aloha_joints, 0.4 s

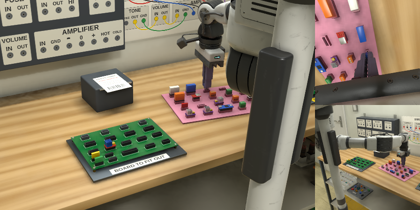R joints 83 90 -101 86 -89 78 -62, 673 -372 38, 0 0 -100, 91 -42 1, 4. Torso joints 615. Base. Camera -144 605 628, 64 -61 -47, -68 -73 2
[1.450, 1.578, -1.771, 1.502, -1.553, 1.368, -1.088, 0.03, 0.615, 0.000, 0.000, 0.000]

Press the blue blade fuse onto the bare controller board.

[1.487, 1.629, -1.740, 1.688, -1.529, 1.392, -0.968, 0.00, 0.615, 0.000, 0.000, 0.000]
